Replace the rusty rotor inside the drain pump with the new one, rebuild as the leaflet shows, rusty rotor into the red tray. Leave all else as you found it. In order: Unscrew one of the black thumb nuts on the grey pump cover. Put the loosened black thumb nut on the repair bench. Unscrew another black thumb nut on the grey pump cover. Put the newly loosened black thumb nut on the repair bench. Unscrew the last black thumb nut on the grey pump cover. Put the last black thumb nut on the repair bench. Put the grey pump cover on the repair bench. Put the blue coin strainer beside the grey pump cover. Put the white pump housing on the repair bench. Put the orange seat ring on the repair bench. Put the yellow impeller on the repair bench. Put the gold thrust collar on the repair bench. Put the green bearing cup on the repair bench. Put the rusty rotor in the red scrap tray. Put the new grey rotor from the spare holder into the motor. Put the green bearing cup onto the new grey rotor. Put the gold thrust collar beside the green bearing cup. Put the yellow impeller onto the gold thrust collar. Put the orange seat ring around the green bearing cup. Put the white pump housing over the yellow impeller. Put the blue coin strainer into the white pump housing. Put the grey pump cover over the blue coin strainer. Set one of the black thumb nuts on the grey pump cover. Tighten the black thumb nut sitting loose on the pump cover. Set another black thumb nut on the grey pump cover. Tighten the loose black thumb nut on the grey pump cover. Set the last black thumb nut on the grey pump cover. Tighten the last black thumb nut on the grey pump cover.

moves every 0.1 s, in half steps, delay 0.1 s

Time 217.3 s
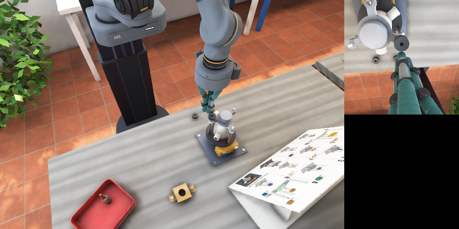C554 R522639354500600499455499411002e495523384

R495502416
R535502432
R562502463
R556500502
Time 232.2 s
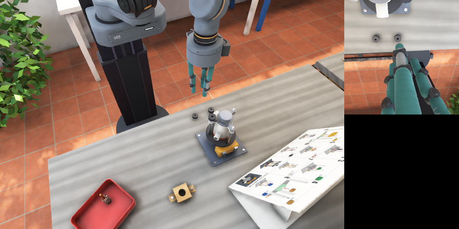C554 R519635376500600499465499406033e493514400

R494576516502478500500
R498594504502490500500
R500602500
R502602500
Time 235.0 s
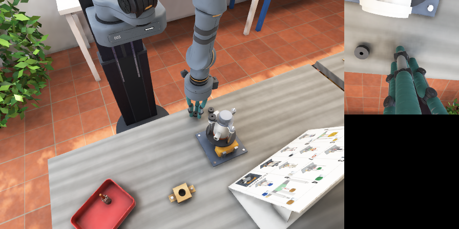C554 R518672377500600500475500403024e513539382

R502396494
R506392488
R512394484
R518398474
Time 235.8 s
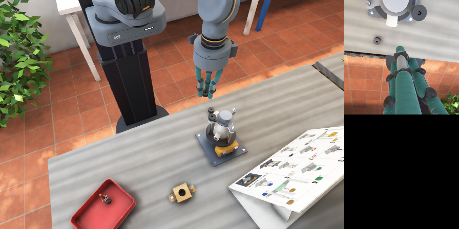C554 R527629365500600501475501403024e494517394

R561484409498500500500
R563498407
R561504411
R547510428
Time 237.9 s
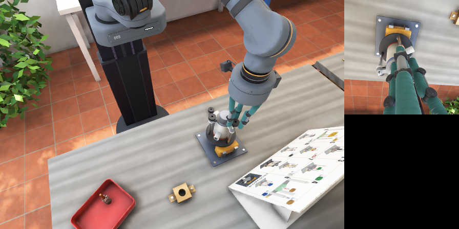C554 R545635338500600500475500403024e507538376

R500522500
R500516500
R500512500
hold
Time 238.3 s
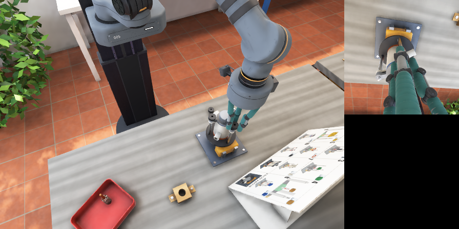C554 R545638338501600499475499403024e507539376

hold
R500502500
R500496500
R498494500
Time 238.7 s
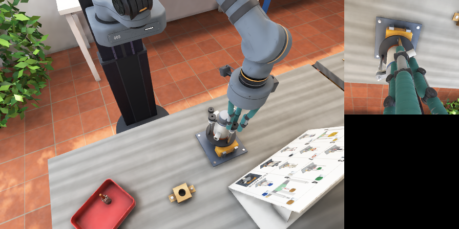C554 R545638338500600500475500403024e507539376

R498496500
R498506500
R500514500
R500512500
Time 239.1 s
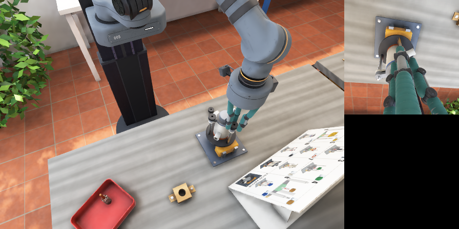C554 R545639339500600500475500403024e507539376

hold
hold
R500502498500546500500
R500502498500592500500
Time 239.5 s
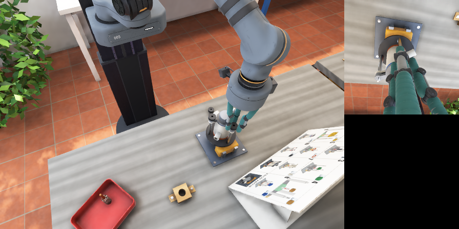C554 R545639339500600500453500412024e507539376

R500502498498606500500
R500502498498598500510
R500502500500560500508
R500500500500522500500
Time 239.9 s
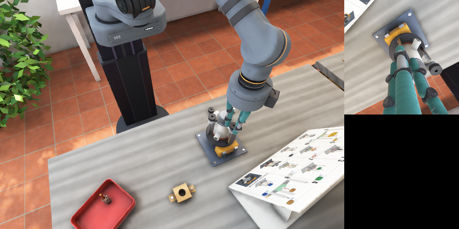C554 R545639338500600500413500451032e508540377

hold
R500498500498496500500
R500492500500482500500
R502482500500468500500
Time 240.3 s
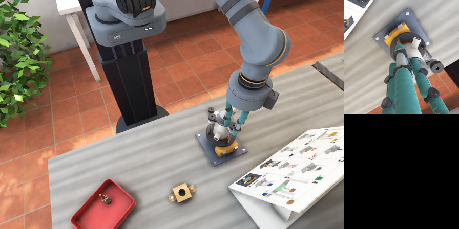C554 R545638338500600500415500448032e508539377

R500478498500464500500
R502482502500462500481
R510490514500462500500
R518498524500466500500
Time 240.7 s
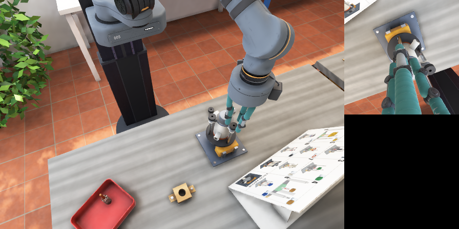C554 R546635339500600500433500426026e507537378

R522502526500478500500
R518504520
R508504512
hold
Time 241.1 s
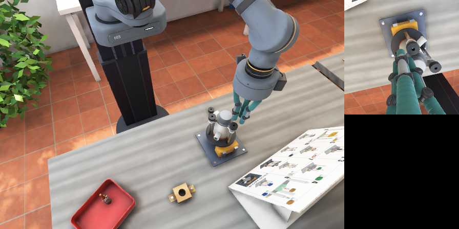C554 R550635344500600500441500419013e510537380

R500500500
R500498500500500500487
hold
R500500500
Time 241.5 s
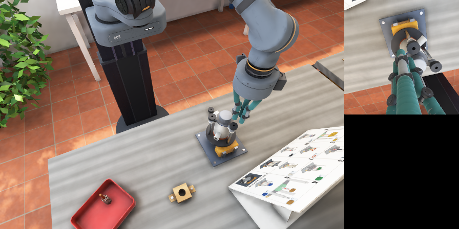C554 R549635344500600500441500420006e509537380

hold
R500502498
R500514500
R500524500
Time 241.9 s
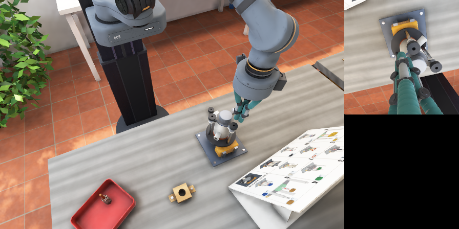C554 R549636344500600500441500420002e510537380

R498520496
R498510490
R506504482
R516502476
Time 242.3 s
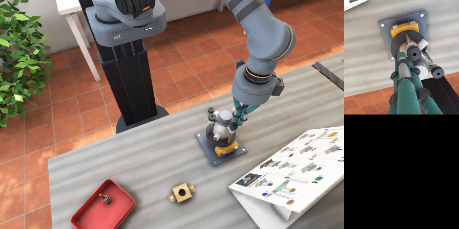C554 R550639342500600500440500420002e511540378

R512500462
R498500456
R478502462500500500500
R464500476
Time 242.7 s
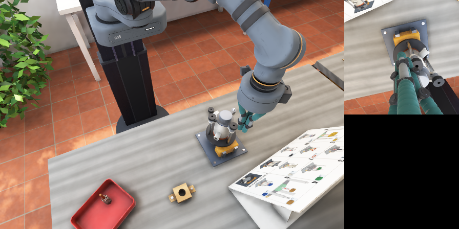C554 R551639335501600500441501419002e510546374

R456500484
R456500492
R460500506
R464500522
